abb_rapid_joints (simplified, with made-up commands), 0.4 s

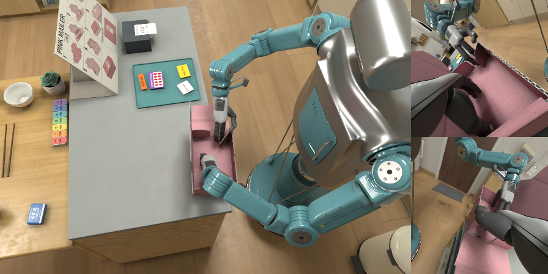R joints 31 38 -32 114 69 -77 -22, 406 -132 850, -11 7 -99, 38 93 2, 2, tips 54 89 70, 21 105 125, 3 107 125. L joints 45 13 -35 87 57 -84 -55, 499 43 838, 12 1 -99, 3 100 1, 70, tips 15 -5 124, 21 -90 125, 4 -89 125. Torso joints 286. Base. Camera 612 421 1907, -11 -44 -89, -98 18 4
T_ROB_R: MoveAbsJ [31.1,38.0,-32.0,114.2,68.7,-76.6,-22.3], v10, fine, tool0;
T_ROB_R: g_MoveTo 1.5;
T_ROB_R: Set_thumb [53.6,89.1,70.4];
T_ROB_R: Set_index [21.1,104.6,124.6];
T_ROB_R: Set_middle [3.2,106.6,125.2];
T_ROB_L: MoveAbsJ [44.7,12.6,-34.8,87.4,57.1,-84.1,-54.9], v10, fine, tool0;
T_ROB_L: g_MoveTo 70.0;
T_ROB_L: Set_thumb [15.4,-4.5,124.1];
T_ROB_L: Set_index [21.3,-89.7,124.9];
T_ROB_L: Set_middle [4.3,-89.4,125.4];
Set_torso [285.9];
Set_base [0.0,0.0,0.0];

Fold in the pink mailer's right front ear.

T_ROB_R: MoveAbsJ [33.6,35.2,-35.1,114.2,68.1,-80.1,-19.2], v80, fine, tool0;
T_ROB_R: g_MoveTo 0.0;
T_ROB_R: Set_thumb [53.5,89.1,70.5];
T_ROB_R: Set_index [21.7,96.9,126.8];
T_ROB_R: Set_middle [3.9,106.0,125.3];
T_ROB_L: MoveAbsJ [44.7,12.2,-36.2,86.2,55.2,-83.8,-54.7], v20, fine, tool0;
T_ROB_L: g_MoveTo 73.8;
T_ROB_L: Set_thumb [15.5,-5.5,124.1];
T_ROB_L: Set_index [22.1,-96.8,124.7];
T_ROB_L: Set_middle [4.3,-89.6,125.4];
Set_base [0.0,-0.1,0.0];
